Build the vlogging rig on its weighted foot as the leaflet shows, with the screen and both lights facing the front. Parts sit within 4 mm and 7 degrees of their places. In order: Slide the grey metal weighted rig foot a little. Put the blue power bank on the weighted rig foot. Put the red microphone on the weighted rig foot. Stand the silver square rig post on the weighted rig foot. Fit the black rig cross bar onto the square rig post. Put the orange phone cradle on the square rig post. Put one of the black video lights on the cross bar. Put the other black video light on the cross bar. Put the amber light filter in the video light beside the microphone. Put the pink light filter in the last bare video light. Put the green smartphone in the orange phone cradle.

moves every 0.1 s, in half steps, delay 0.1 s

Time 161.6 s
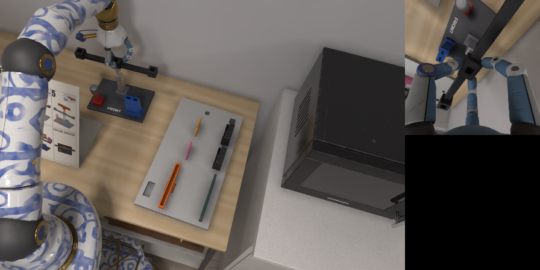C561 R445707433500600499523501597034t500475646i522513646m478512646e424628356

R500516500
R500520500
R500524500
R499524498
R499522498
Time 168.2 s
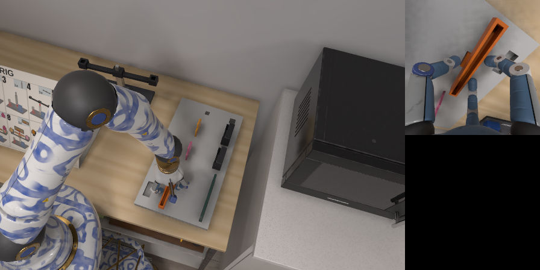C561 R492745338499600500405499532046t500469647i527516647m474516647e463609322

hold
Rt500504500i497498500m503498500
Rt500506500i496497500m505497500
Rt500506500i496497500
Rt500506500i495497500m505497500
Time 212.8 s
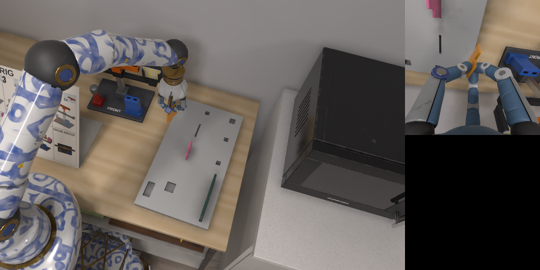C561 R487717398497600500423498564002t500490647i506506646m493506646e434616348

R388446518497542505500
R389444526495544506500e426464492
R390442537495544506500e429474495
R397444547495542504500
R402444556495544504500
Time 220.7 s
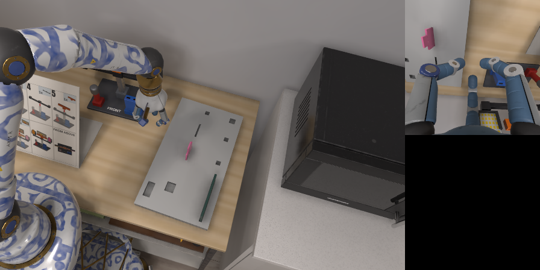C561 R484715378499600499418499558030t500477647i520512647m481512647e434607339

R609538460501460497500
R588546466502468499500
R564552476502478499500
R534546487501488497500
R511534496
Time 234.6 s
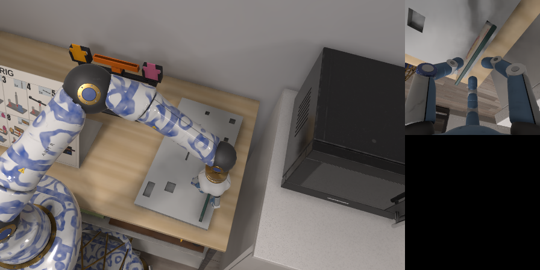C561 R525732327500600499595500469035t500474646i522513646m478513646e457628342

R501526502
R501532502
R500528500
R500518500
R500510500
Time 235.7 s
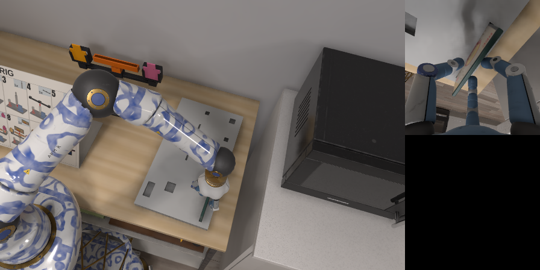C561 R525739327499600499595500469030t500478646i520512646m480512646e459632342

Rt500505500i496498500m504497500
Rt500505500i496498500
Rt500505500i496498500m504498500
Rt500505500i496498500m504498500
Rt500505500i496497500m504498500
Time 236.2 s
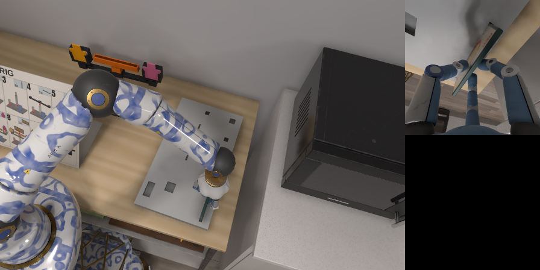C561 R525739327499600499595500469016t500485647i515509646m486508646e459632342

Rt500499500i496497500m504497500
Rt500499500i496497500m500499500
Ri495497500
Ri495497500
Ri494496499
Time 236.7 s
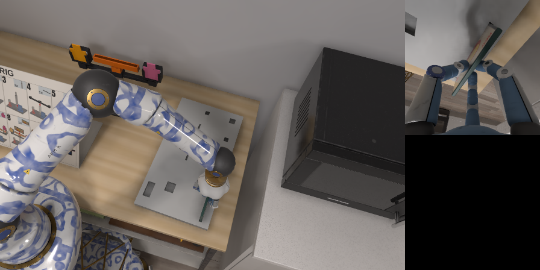C561 R525739327499600499595500469012t500485647i510507648m488507647e459632342

Rt500503499i497497498m503498499
Rt500507497i494495496m507496497
Ri495495496
Rt500507497i495495496
Rm502497498
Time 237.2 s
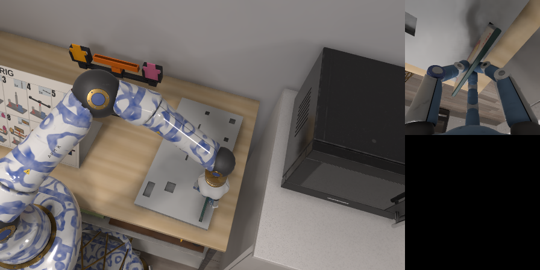C561 R525739327499600499595500469006t500486647i507505647m491506646e459632343

hold
Ri497494497
R500498500i495495497m504497498
R500494500
R500486500
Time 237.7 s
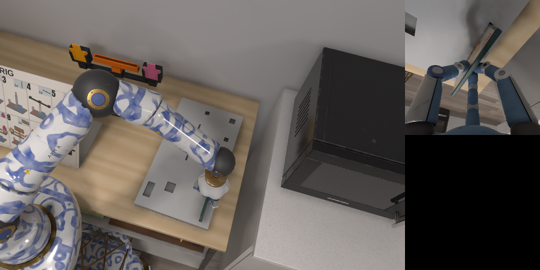C561 R525739327499600499595500469006t500486647i506506646m492506645e459632342

R500476500
R500470500
R500472500
R499478498
hold
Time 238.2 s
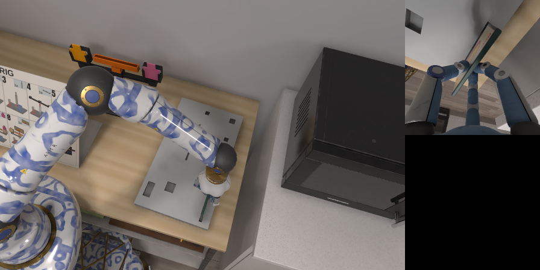C561 R525733327500600499595500469006t500486647i506506646m492506645e457628342

hold
hold
R494490508500496500500
R487480519502490499500
R473462534502482499500e464470511
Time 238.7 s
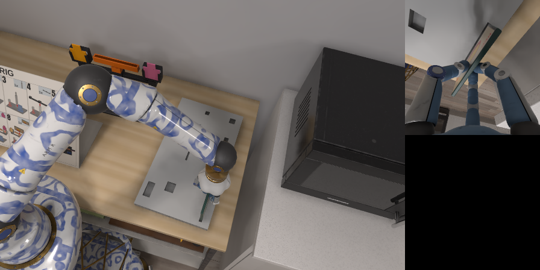C561 R524731329500600500596500472006t500486647i506506646m492506645e455626342

R461446548502474499500
R449432566503466497500
R440426577503462497500
R432428584503458497500
R431434589503458497500
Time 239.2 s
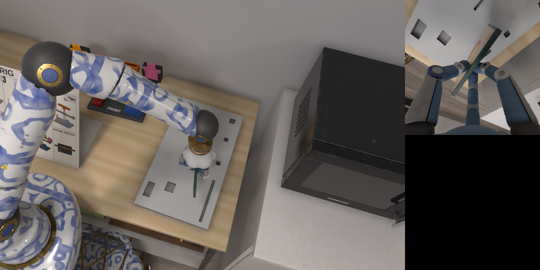C561 R510714346502600503600498502006t500486647i506506646m492506645e438612343

R430444591503458495500
R427452596503458495500e427468495
R424460599503458495500e434478498
R425464597503460495500
R424464599503458495500
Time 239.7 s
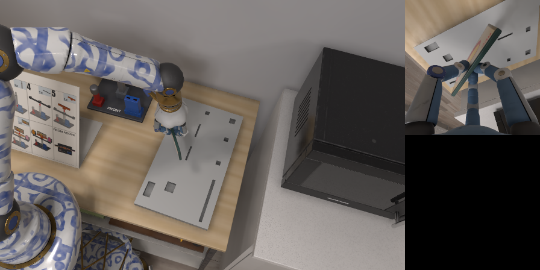C561 R492703371506600506592492539006t500486647i506506646m492506645e419604341

R424466599501458496500
R424466599501460496500
R424466599502460493500
R425466597502460493500
R424466597502458493500e464506513
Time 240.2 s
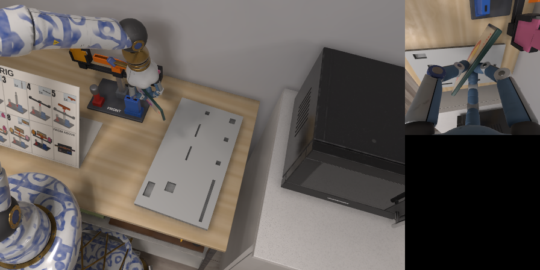C561 R472694396509599510571487569006t500486647i506506646m492506645e408602340

R424466599500458494500
R425466597500460492500
R425466597501460491500
R427468594501460491500
R434480584500464492500
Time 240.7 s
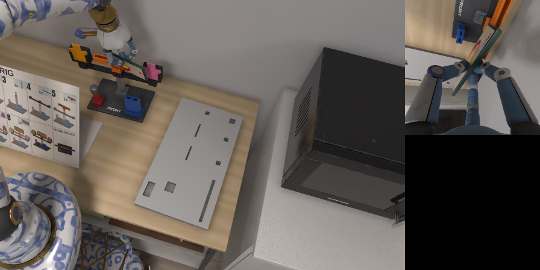C561 R452685422512598513540483590006t500486647i506506646m492506645e401606346

R446494569500472494500
R469510543501482497500
R487520519502492499500
R499516503
hold
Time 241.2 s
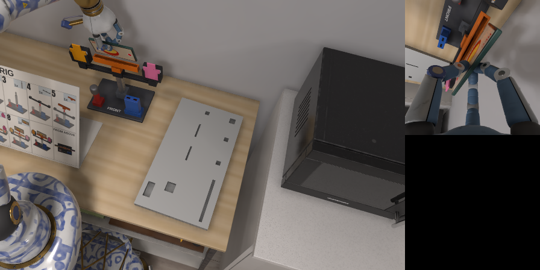C561 R444687432513598515526482595006t500486647i506506646m492506645e400611351

hold
hold
hold
R499502496501500497500
R498504494505498494500
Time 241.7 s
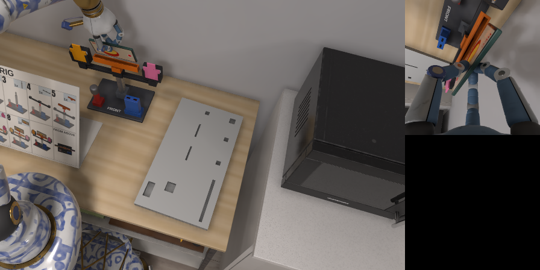C561 R444688431513598515526482595006t500486647i506506646m492506645e399611350

R498504492505498494500
R498504492505500494500
R498506492
R498506492
R498506492
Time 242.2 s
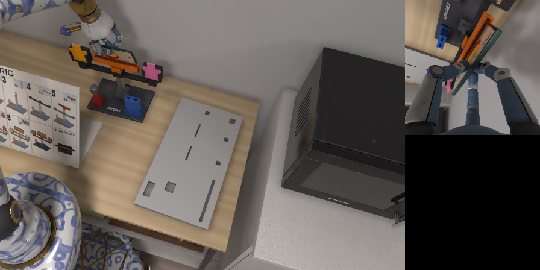C561 R443690430517597519525478594006t500486647i506506646m492506645e397608348

R498506492498500501500
R498504501492500502500
R499502509485500505500
R500502515479500507500
R501502516479500507500
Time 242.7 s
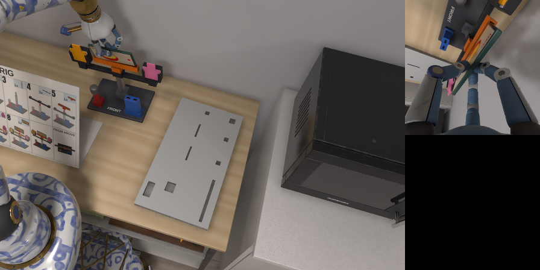C561 R443691430514599509525487596006t500486647i506506646m492506645e399613353

R503504516480498510500
R504506513483498512500
R507506508489500512500
R508506504495500510500
R506508500
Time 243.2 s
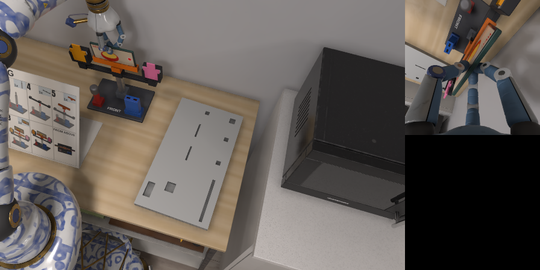C561 R444692433505600497525502597006t500486647i506506646m492506645e407623361

R506512498501500504500
R502512499
R501510497
hold
R500502500
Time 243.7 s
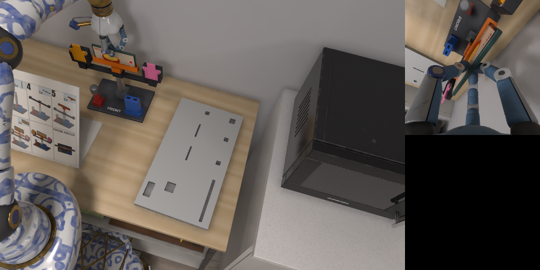C561 R444695433504600497525502597005t500486647i506506646m492506645e408624361

hold
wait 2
R500504500t500505498i496496498m502498499
Rt500502499i499499499m501499499
Rt500499500i501500500m499500500
Rt500498500i501500500m499501500
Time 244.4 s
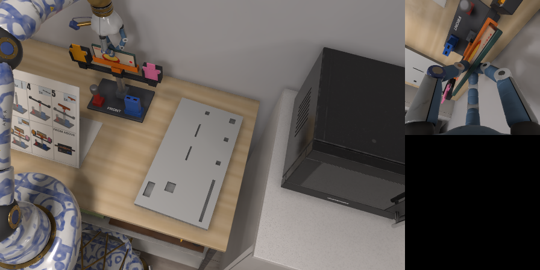C561 R444695433504600497525502597007t500485647i506506646m492506645e408624361

Rt500498500i502501500m498501500
Rt500498500i503501500m497501500
Rt500495500i508503500m494503500
Rt500490500i514506500m489505501
Rt500493499m490505501
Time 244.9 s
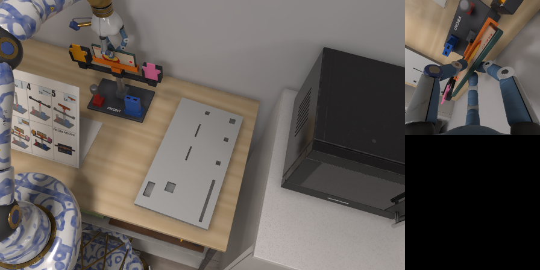C561 R444696433504600497525502597017t500480647i511508646m488509645e408624361

hold
Rt500499500m496502501
hold
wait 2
R499488498
R499476498
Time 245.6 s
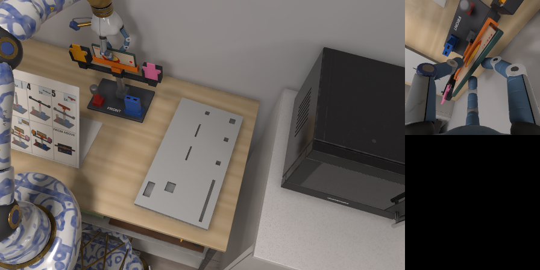C561 R444696433504600497525502597035t500474647i522513646m478513647e408624361

R498456494
R498440486t500498500i503501500m497501500e494482487
R489432457t500492500i508504500m492504500
R478436429t500487500i512507500m488506500
R473442412t500484500i515508500m485508500
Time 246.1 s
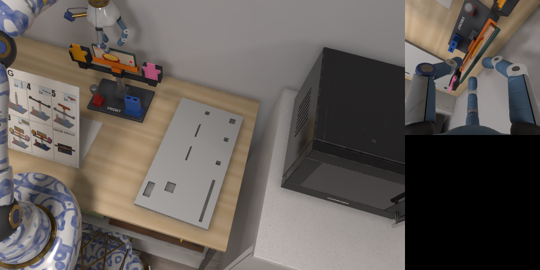C561 R444684429504600497525502597041t500471647i524514646m476514647e406618357

R471448408t500483500i516509500m484509500
R474456416t500484500i515508500m485509500
R480464431i510506500
R487476452
R491486471
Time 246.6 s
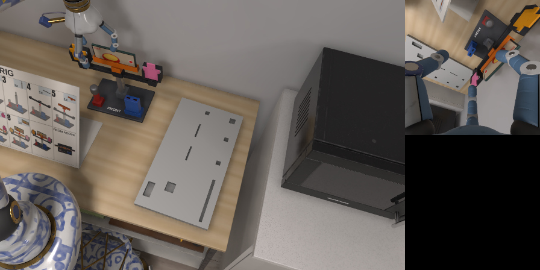C561 R437671408504600498525501597089t500447647i545526647m454526647e399600337

R496494487
hold
hold
hold
hold
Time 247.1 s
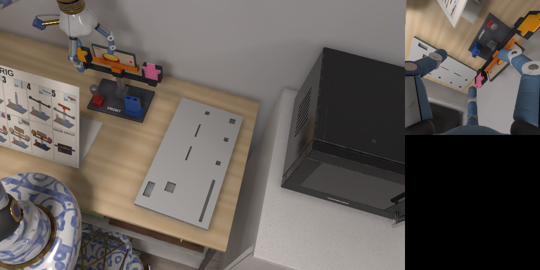C561 R436669404504600497525502597093t500446647i547527647m452527647e399597333

hold
hold
hold
hold
hold
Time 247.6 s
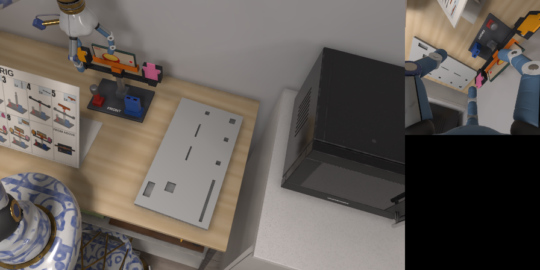C561 R436669404504600497525502597093t500446647i547527647m452527647e399597333

hold
hold
hold
hold
hold
R500498500
done
